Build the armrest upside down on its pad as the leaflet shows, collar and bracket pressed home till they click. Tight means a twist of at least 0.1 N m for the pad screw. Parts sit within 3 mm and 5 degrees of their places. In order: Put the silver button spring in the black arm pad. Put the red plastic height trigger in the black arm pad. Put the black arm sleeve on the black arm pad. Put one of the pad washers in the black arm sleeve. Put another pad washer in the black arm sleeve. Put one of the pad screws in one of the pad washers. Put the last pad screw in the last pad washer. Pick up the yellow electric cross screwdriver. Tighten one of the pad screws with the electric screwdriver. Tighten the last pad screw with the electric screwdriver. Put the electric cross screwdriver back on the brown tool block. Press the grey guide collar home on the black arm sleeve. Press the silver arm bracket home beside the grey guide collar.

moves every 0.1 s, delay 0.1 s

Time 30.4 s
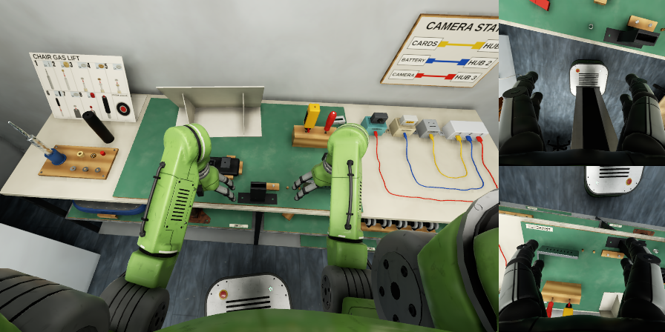C560 R557670321500600500400500490126t518426647i518574647m482574647r482426647e549628247 L471659313500600500600500510126t518574647i518426647m482426647r482574647e452617241

R500499499 L500499499
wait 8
L500501499t500499500i500501500m500501500r500499500
L500503501t500494500i500506500m500506500r500494500
L501506504500501500500t500488500i500512500m500512500r500488500
L501509505t500488500i500512500m500512500r500488500
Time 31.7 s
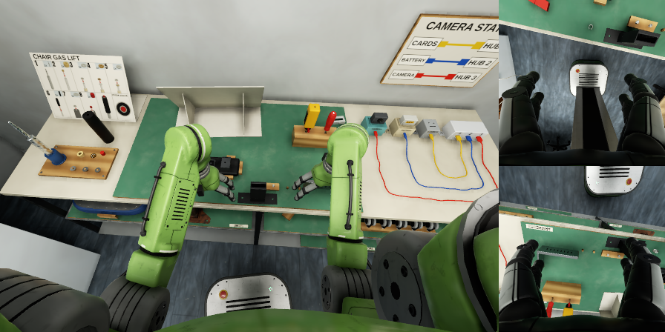C560 R557670321500600500400500490126t518426647i518574647m482574647r482426647e549628248 L471661314500600500600500509120t518568647i518432647m482432647r482568647e452618242

L501510507501502500500t500491500i500511500m500511500r500489500
L501512508t500494500i500511500m500511500r500489500
L502513509500502500500t500495500i500511500m500511500r500489500
L502513509500502500500t500495500i500511500m500511500r500489500
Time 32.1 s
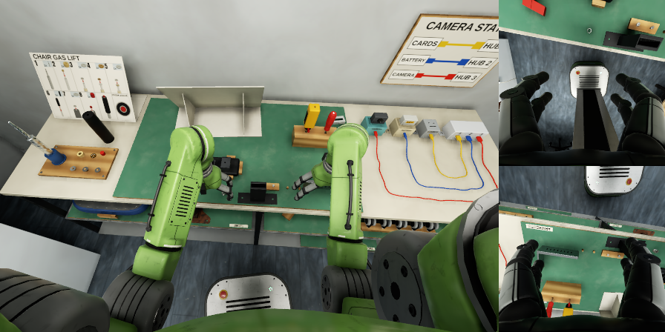C560 R557670321500600500400500490126t518426647i518574647m482574647r482426647e549628247 L472666318500600500600500506095t518557647i518446647m482446647r482554647e453620245

L502514509501502500500t500494500i500511498m500511498r500489498
L502514510501502499500t500493500i500511494m500511494r500489494
L502514510501503499500t500492500i500512489m500512489r500488489
L501514509501503500500t500491499i500513486m500513486r500487486
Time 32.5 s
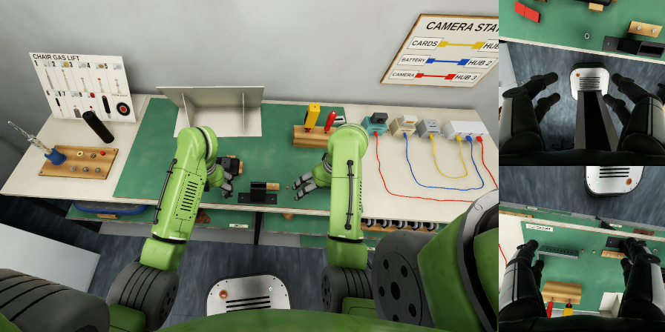C560 R557670321500600500400500491126t518426647i518574647m482574647r482426647e549628247 L472672322500600500600500503076t518551647i518459643m482459643r482541643e453622248

L501514509t500491495i500511489m500511489r500489489
L502514510500502500500t500491491i500510494m500510494r500490494
L502514510t500491488i500509498m500509498r500491498
L502515510501502500500t500488488i500506499m500506499r500494499
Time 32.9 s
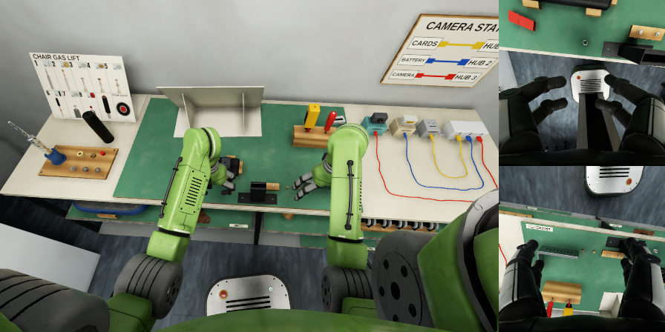C560 R557670321500600500400500490126t518426647i518574647m482574647r482426647e549628247 L473679327500600499600500500048t518537639i518474631m482474631r482526631e455625253

L502515510501503500500t500490492i500504500m500504500r500496500
L502514509t500491496i500502500m500502500r500498500
L502513509501502499500t500493499
L501513509501502499500t500499499i500504499m500504499r500496499
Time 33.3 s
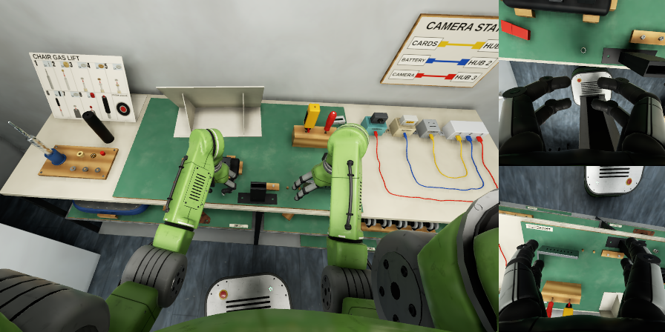C560 R557670321500600500400500490126t518426647i518574647m482574647r482426647e549628247 L474685331500600499600500497033t518527631i518477631m482477631r482523631e455627256

L501512509501502500500t500498498i500509496m500509496r500491496
L501510507501502500500t500500499i500501500m500501500r500499500
L501508506t500497501i500498501m500498501r500502501
L501507504500501500500i500495502m500495502r500505502
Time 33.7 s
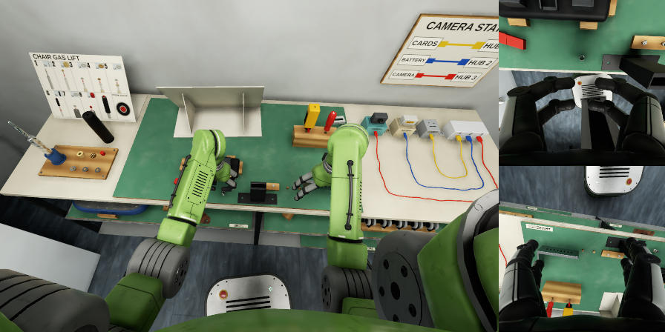C560 R557670321500600500400500490126t518426647i518574647m482574647r482426647e549628247 L475691336500600500600500494027t518524630i518481630m482481630r482519630e456628261

L501505503t500498501
L500503501501501500500
hold
L500499499
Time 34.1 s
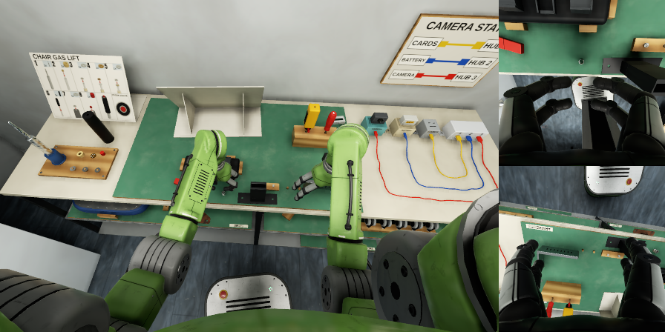C560 R557670321500600500400500490126t518426647i518574647m482574647r482426647e549628247 L475693337500600500600500493028t518522631i518478631m482478631r482522631e457628262

hold
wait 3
L499499498
hold
hold
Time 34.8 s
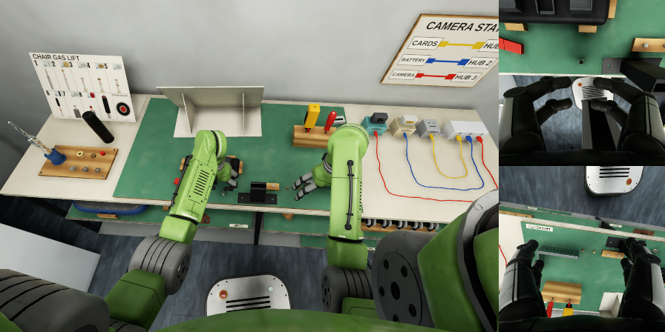C560 R557670321500600500400500490126t518426647i518574647m482574647r482426647e549628247 L475693336500600500600500493028t518522631i518478631m482478631r482522631e457628261

hold
R500502499 L500501499
R500508499e500508500 L500507499e500507501
R499515499e500516500 L500516499e500515501
R499522499e500521500 L500522499e500520501
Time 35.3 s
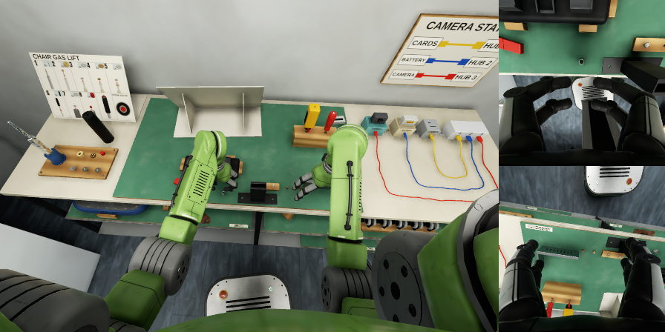C560 R557671321500600500400500491126t518426647i518574647m482574647r482426647e549630247 L475693336500600500600500492028t518522631i518478631m482478631r482522631e457630261

R500524499e500522500 L500523500e500521501
R500523499e500523500 L500523500e500522501
R500520499e500522500 L499521499e500522501
R500519499e500521500 L499519499e500521500
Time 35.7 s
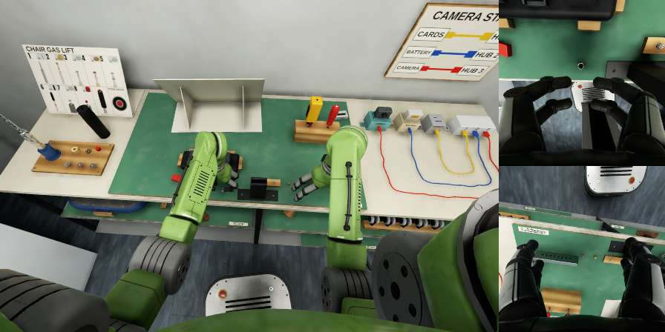C560 R557672321500600500400500491126t518426647i518574647m482574647r482426647e549630247 L475694336500600500600500492028t518522631i518478631m482478631r482522631e457630261

R500520499e500520500 L500519499e500521501
R499517499e500519501 L500517499e500520501
R499509499e500514501 L500509499e500515501
hold
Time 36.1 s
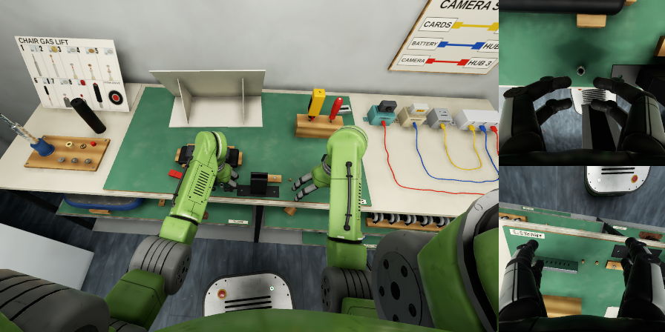C560 R557671321500600500400500491126t518426647i518574647m482574647r482426647e549629247 L475693337500600500600500492028t518522631i518478631m482478631r482522631e457629261

hold
hold
hold
hold
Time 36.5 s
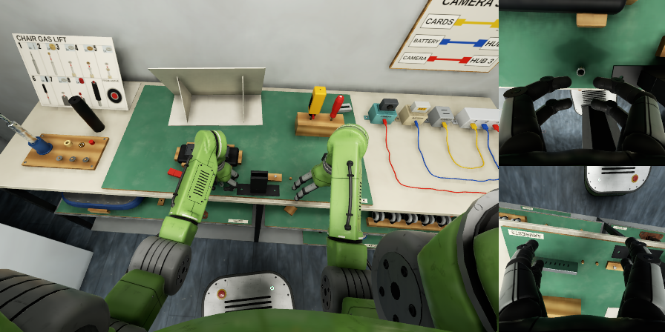C560 R557670321500600500400500490126t518426647i518574647m482574647r482426647e549629247 L475693337500600500600500493028t518522631i518478631m482478631r482522631e457629261

L498511499
L497520500
L498520499
L500514499
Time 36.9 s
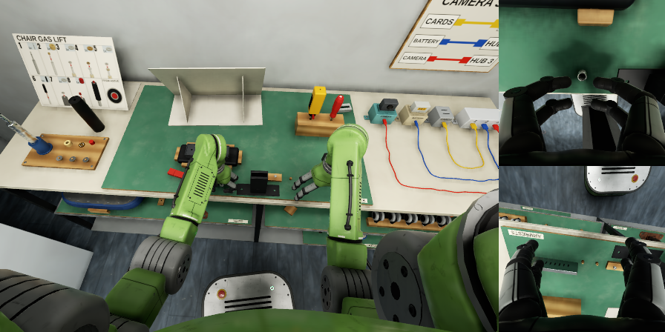C560 R557670321500600500400500491126t518426647i518574647m482574647r482426647e549629247 L475698337500600500600500492028t518522631i518478631m482478631r482522631e457630262

L500508499500500500500
hold
hold
hold
Lt500494500i500505500m500505500r500495500
